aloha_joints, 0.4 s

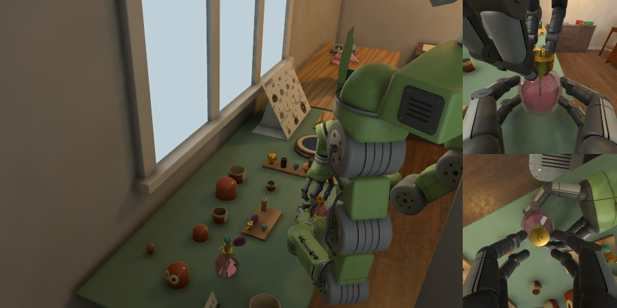R joints -10 -8 31 90 125 144 37, 447 -126 916, 1 4 -100, -11 99 4, 39, tips 19 -28 147, 18 28 147, -18 27 147, -18 -26 146. L joints -27 -13 6 79 97 -36 1, 428 -124 856, 48 -83 -29, -86 -50 -1, 60, tips 19 38 146, 18 -38 146, -18 -38 146, -18 39 146. Torso joints 809. Base. Camera -319 790 1766, 70 -50 -51, -57 -82 2
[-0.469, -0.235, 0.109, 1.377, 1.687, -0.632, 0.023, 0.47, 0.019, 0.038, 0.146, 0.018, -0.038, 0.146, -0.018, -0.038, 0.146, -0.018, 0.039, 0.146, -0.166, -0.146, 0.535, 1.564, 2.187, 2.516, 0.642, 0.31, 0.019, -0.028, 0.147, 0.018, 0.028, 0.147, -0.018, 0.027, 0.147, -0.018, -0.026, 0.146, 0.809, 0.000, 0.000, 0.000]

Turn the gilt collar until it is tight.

[-0.468, -0.231, 0.101, 1.369, 1.704, -0.633, 0.006, 0.35, 0.018, 0.010, 0.138, 0.023, 0.003, 0.132, -0.013, 0.004, 0.133, -0.013, -0.004, 0.132, -0.205, -0.225, 0.710, 1.431, 2.198, 2.503, -0.269, 0.31, 0.019, -0.028, 0.146, 0.018, 0.027, 0.147, -0.018, 0.026, 0.146, -0.018, -0.027, 0.146, 0.809, 0.000, 0.000, 0.000]
